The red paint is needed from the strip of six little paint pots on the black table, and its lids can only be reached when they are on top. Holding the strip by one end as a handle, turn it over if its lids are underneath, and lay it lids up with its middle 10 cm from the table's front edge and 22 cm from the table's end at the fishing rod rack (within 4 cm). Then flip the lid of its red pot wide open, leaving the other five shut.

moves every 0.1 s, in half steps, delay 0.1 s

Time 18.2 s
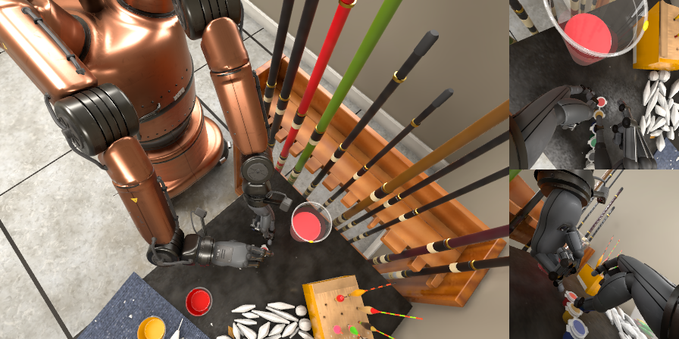C568 R512670267572569503568430476032t513509605i513570606m506537562r492534555e442596312 L510671273473541413453415475000t527434579i524408602m504466553r491468549e484575355

R497516502t499499500
R499518503t499496500 L502500499
R501518502t499493500
Rt498490500
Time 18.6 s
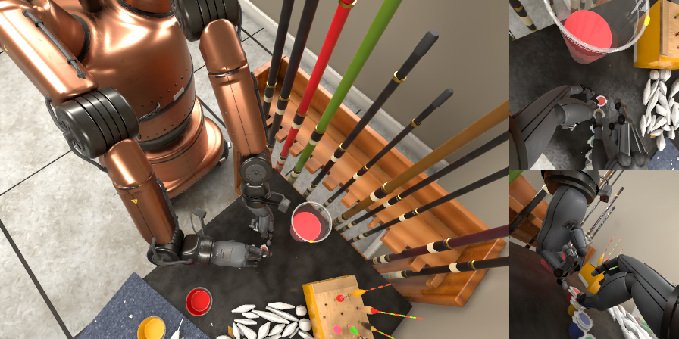C568 R511672267572569503568430476024t514517604i513570606m506537562r492534555e441599312 L510671273473541413453415475000t527434579i524408602m504466553r491468549e484576355

Rt498487501
Rt497484501
Rt497482501 L500500500
R501512502t497481500 L497502499
R503516501t496479500 L493502500499500503500
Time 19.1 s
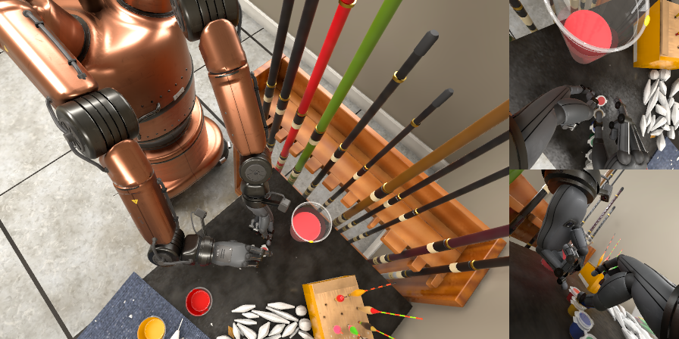C568 R511671267573569503567430477024t514517604i513570606m506537562r492534555e441599312 L509671273473541413453415475000t527434579i524408602m504466553r491468549e484576355

R504520502t496478499 L491502496
R506522501t496478499 L494502494
R506524501t496477499 L495502492
Rt496476499 L497502492
